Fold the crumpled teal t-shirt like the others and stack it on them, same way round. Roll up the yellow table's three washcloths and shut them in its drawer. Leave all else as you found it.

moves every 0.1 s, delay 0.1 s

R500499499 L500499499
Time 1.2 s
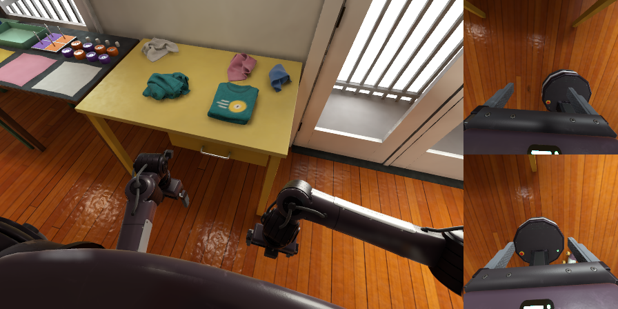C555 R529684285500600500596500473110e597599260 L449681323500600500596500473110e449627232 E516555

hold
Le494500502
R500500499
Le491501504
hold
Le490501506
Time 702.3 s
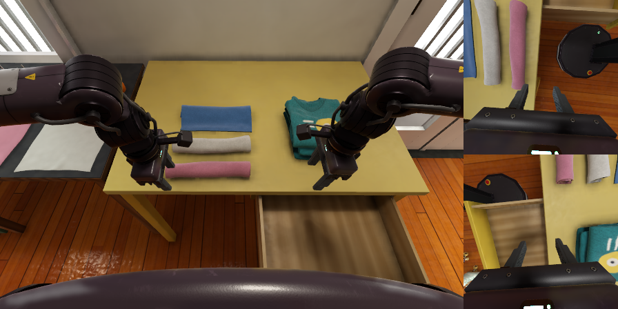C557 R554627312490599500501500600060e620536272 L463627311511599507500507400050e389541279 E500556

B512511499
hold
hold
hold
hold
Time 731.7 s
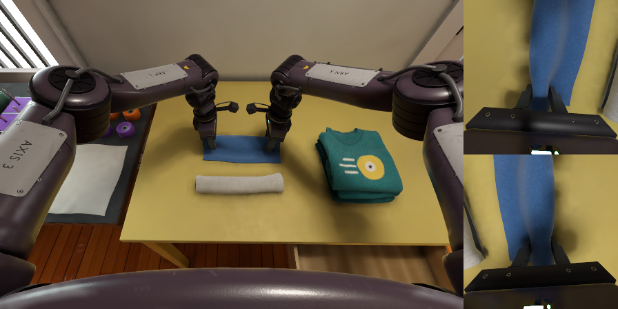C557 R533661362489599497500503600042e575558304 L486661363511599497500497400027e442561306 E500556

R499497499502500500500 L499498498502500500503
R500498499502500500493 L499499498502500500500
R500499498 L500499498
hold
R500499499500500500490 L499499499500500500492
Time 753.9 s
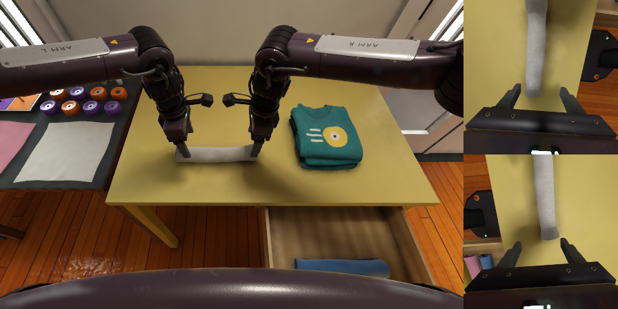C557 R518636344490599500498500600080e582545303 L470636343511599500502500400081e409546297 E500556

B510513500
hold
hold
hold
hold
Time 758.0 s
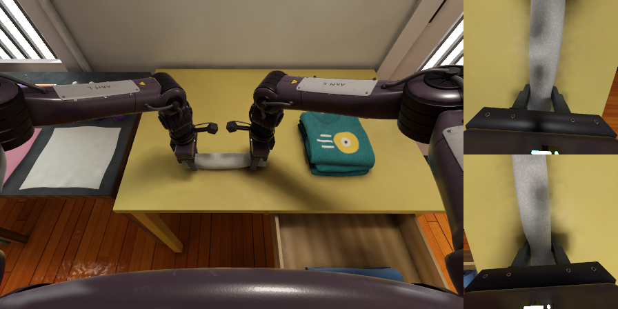C557 R519661344490599496499504600042e578560304 L471662342510599497501497400042e415560300 E500556

R500497499502500500490 L500498500502500500490
R501497499502500500500 L500498499502500500500
R501498499502500500500e500497500 L500498499502500500500
L500498499501500500494
hold
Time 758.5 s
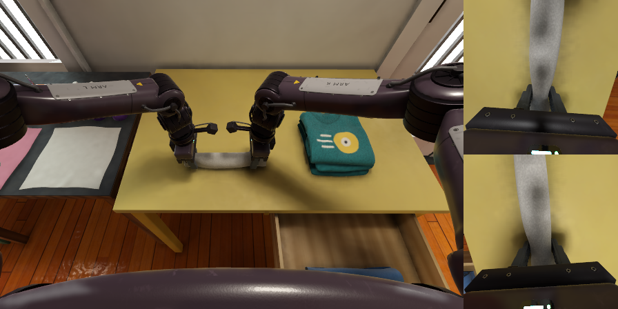C557 R519661344490599500499500600041e579558304 L471661343511599500501500400027e413558299 E500556

R499499499501500501490
R500499499501500500490 L500500499500500500490
R501499499500500500492 L501499499500500500490
hold
hold
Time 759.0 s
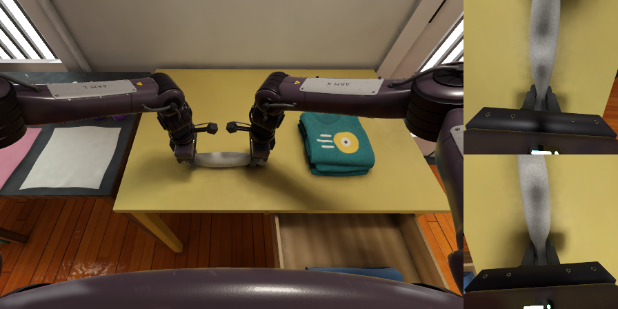C557 R519660344489599500499500600018e579558304 L471660343511599500501500400018e414558299 E500556

R501499499500500500491 L500500498500500500491
L500500498500500500491
L500499499500500500491
hold
L500499499500500500496
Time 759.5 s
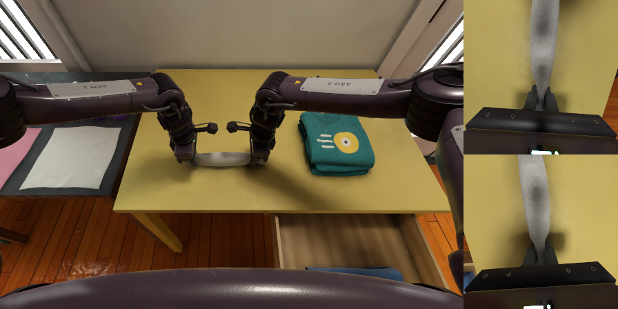C557 R519660344489599500499500600014e580558303 L471660343511599500501500400014e413558299 E500556

R500499499
R500498499
hold
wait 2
R501493499 L499492498
R501486499 L499485498
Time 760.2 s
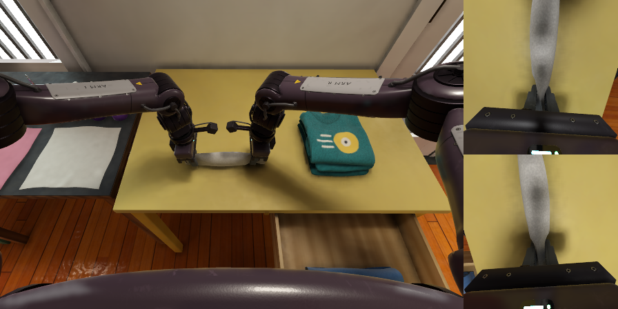C557 R519660344489599500499500600014e580557303 L471660343511599500501500400014e413557299 E500556

R500483498500501499500 L500482499
R501483498 L501482499500500501500
R505478499 L504478499
R510473498 L509473499
R512472497 L512472498
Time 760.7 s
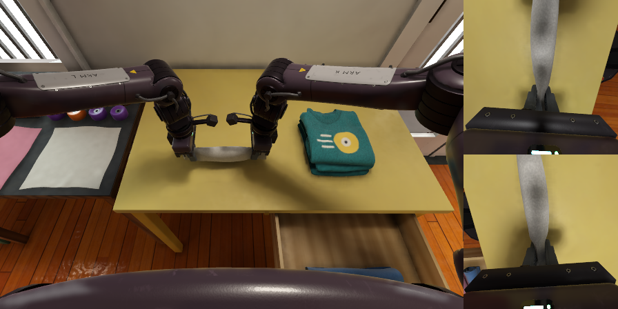C557 R520649344490599500500500600014e584552302 L473649343510599500501500400014e412552298 E500556

R514472497e512485495 L514472498
R519475496e514484493 L519475497
R525479494 L525478497e517488507
R528480494 L528480496e521482507
R527481495 L527481496e521482506
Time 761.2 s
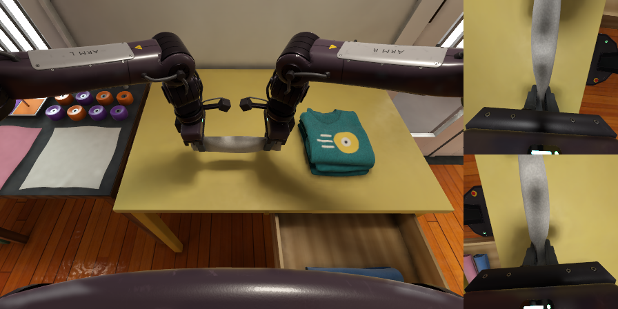C557 R531636342490599500500500600014e594544297 L483636342510599500501500400014e419544301 E500556

R517488496 L516488497
L504496498
hold
hold
hold
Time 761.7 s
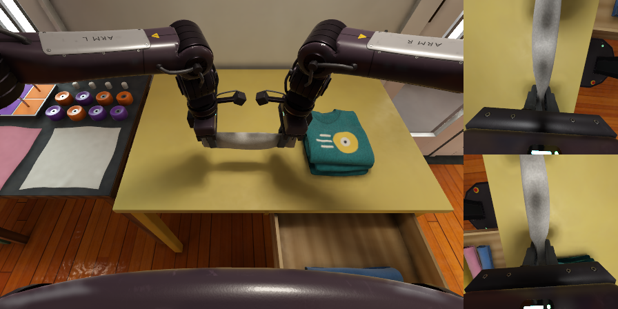C557 R536632342490599500500500600014e597542295 L489632341510600500501500400014e422542302 E500556

hold
hold
R501499499
hold
hold
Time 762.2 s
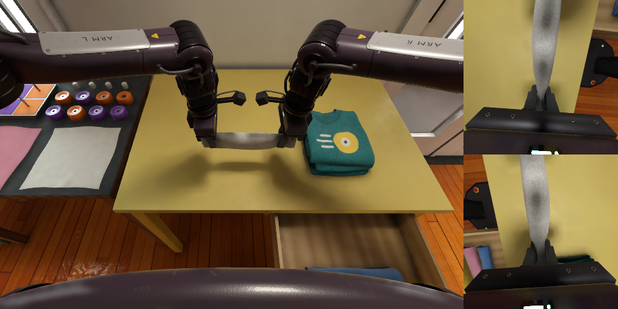C557 R536632342490599500500500600014e597542295 L489632341510599500501500400014e422542302 E500556

hold
B499498500
B494493500
B488485500
B482476501
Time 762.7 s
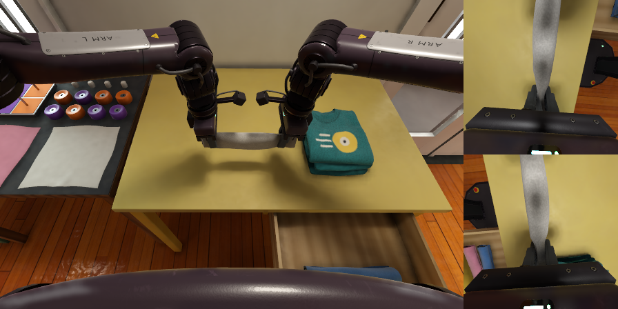C557 R537632341490600500500500600014e599542293 L489632340511599500501500400014e423542301 E500556

B477469501
B472463500
B467458500
B464453501
B462450501
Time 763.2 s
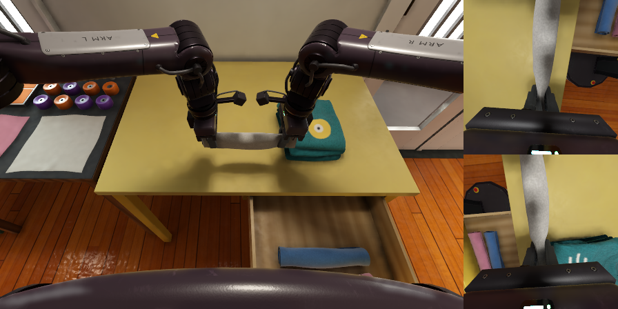C557 R537632341490599500500500600014e595542296 L489632341510599500501500400014e419542304 E500556

B460448501
B459447500
B460447500
B462449501
B464453501
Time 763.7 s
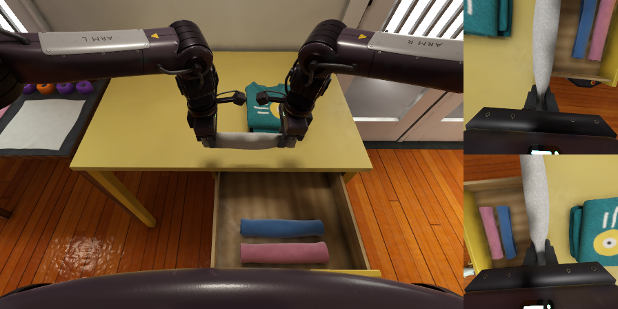C557 R536632342490599500500500600014e594542297 L488632341510600500501500400014e419542304 E500556

B466457501
B470462500
B475467500
B481474500
B486482501
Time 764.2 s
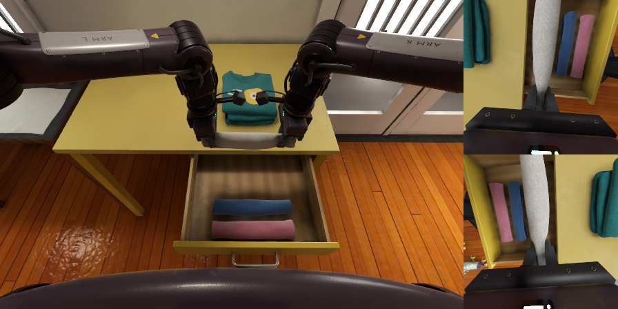C556 R536632342490599500500500600014e596543296 L488632342510600500501500400014e421542303 E500556

B492490501
hold
hold
hold
hold
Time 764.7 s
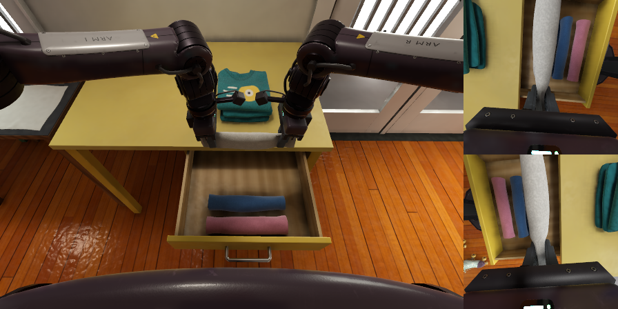C557 R536632342490600500500500600014e597542295 L489632341510599500501500400014e422542302 E500556

hold
hold
hold
hold
R500516495501500500500 L500516496501500500500
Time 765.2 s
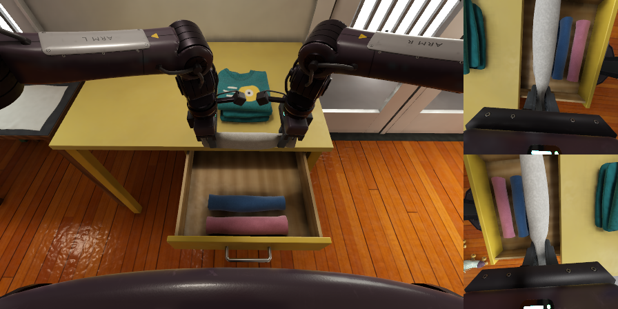C557 R536632342490599500500500600014e597542295 L489632341510599500501500400014e422542302 E500556

R501533491 L501533492
R502540490502500500500 L502540490501500500500
R502539491 L502539492502501499500
R501538490502500500500 L502539491
R501537491e498517501 L501538491502500500500e507519502
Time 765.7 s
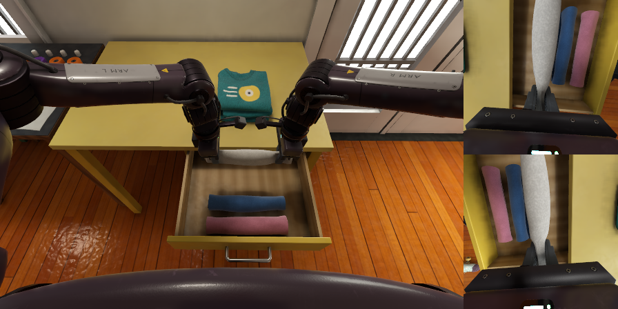C557 R537652337490599502500497600014e598553295 L490652337511599502500502400014e422553303 E500556

R501534494e494514503 L501534494
R500530498 L500530498
R499529499 L499529499
R499529499 L499529499
R499529499 L499529499
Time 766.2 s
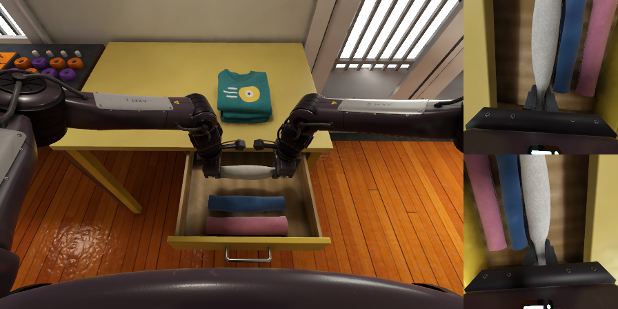C557 R537671336490599503500497600014e595562296 L490671336510599503500503400014e427563303 E500556

R500528499 L500528499
R500522499 L500523500499500500500
R500518499499500500500 L500518499
R500516499498500500500 L499515499498500500500
R499515499498500500500 L499515499498500500500
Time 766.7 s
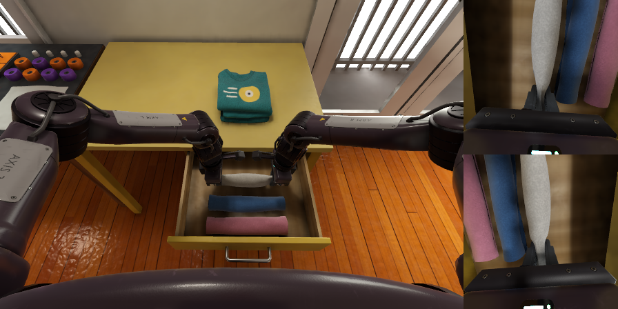C557 R537683336490599501500499600014e592569297 L490683336510599502500502400014e430570303 E500556

R500512499497500500500 L499512499497500499500
R500509499496500500500 L499509499496500499500
R500508499496501500500 L500508499495500500500
R500507499496500500500 L500507499496500501500
R500503499 L500504499498500500500
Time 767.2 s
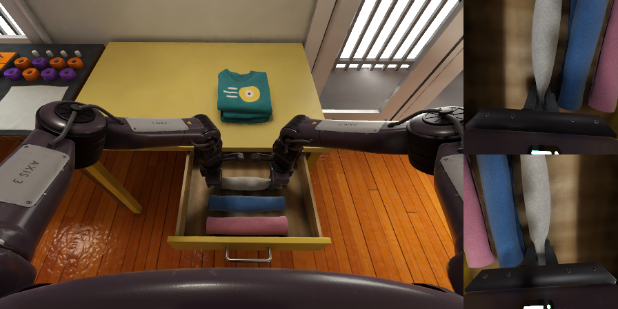C557 R537690336489599494500506600014e586574298 L490690336510599494500494400014e436576302 E500556

R500500499499500500500 L499501498499500500500
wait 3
R500500499
hold
R499500499 L499498500
hold
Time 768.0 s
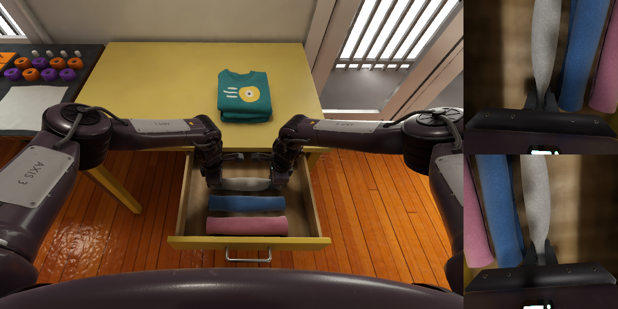C557 R537690336489599493500507600014e585574298 L490691336510599493500493400014e437576302 E500556

hold
hold
R501500499500500500510 L500500498500500500510
R502500499500500500512 L500500498500500500512
hold
R501499498500500499520 L500499498500500499520
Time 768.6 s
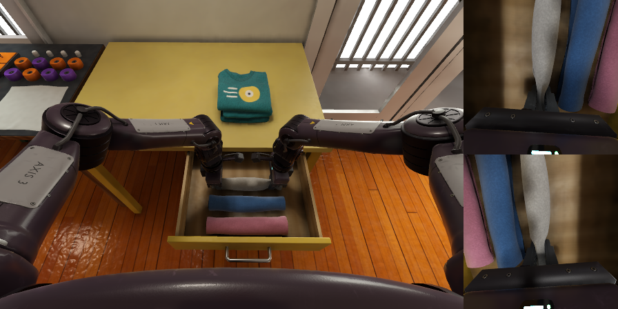C557 R538691336489599493500507600014e585574298 L490690336510599493500493400022e437576302 E500556

hold
R499498499501500500517 L500498499501500500508
hold
R500497499501500500507 L500498499501500500507
R500498499502500500500e500497502 L499498499501500500500
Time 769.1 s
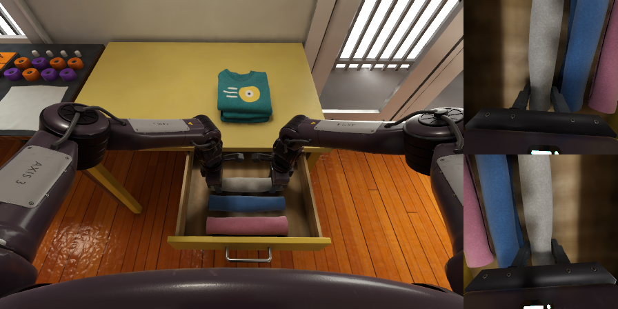C557 R538690336490599494500506600048e586574298 L490690336511599494500494400048e436576302 E500556

R499498499502500500507 L499498499502499500507e500498502
L500498499
R500497500501500500506 L500497499501500500506
R501498499502500500500 L499498499502500500500
R500497499502500500506 L499497500502500500506
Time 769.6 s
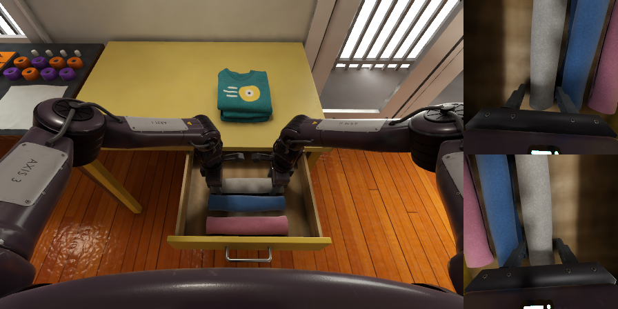C557 R538689336490599497500503600062e587572298 L490689336511599497501497400062e434574303 E500556

R499497499502500500500 L500497500502500500500
R499496500502500500500 L500496500502500500500
R500491500502500500500 L499491499
R500484500501500500504 L499485499501500500504
R500482499 L499483499
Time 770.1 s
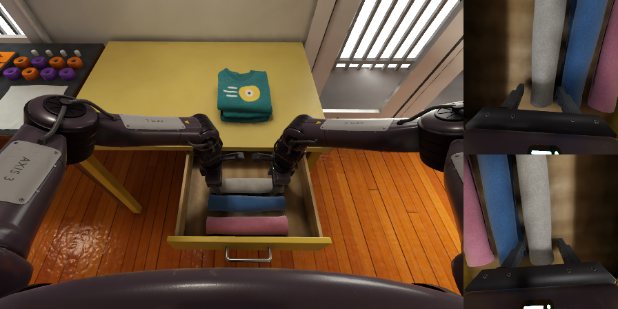C557 R538685336490599500500500600072e590569297 L490685336511599500501500400072e432571303 E500556

R500482498500500500504 L499482498500500500504
R499482497 L500482496
R500483494 L500483494
R500489495 L499490495
L500496498
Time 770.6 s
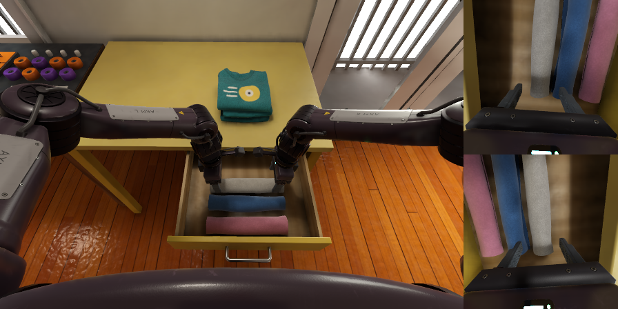C557 R538676335490599500500500600076e594565297 L490676335511599500501500400076e428567303 E500556

hold
hold
R499485495500500500497 L499482497500501500503
R498469492500500500494 L498464494500501500504e490479501
R498463491e508480498 L497457494e490475501
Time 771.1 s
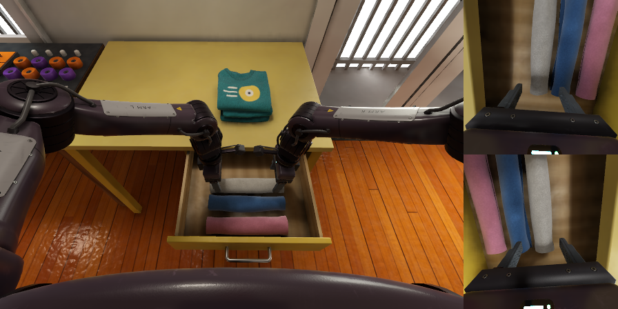C557 R538670333490599500500500600076e596561295 L490668334511599500500500400076e425562303 E500556

R497467488500500500486 L495460493
R492480480501501499500 L484468491
R486495471502501497492 L472477488500500501500
R483501466503500497500 L467479487500500501500
R482500464503500497492 L466479487
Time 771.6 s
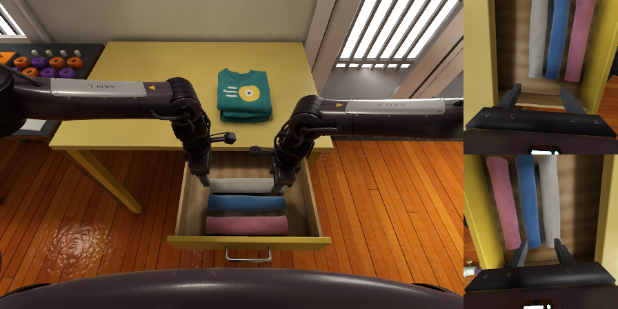C557 R532661321492600504501497600054e599558294 L480652329510600500500500400080e412552299 E500556

R483500465504500497500e490504506 L466480487499500501500
R483501465504500497492e487502509 L466480486
R484501465503500498500 L467480487500500501500e474486480
R484501465503500498492 L467480487500500501500
R484501465503500497500 L467479487
